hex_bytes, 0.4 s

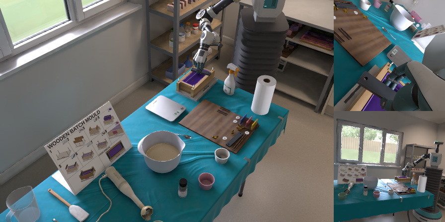R 228 1286 1826, -2 100 -3, -43 -3 -90, 23, tips 15 28 125, 23 66 125, 6 66 125, -10 43 56, -22 42 51. Base. Camera 1434, 0 67 74, 100 0 0

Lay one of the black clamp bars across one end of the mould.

8047FD7FD800800800E8F80080080080A81E8098008008008008008008008008005D18C7655
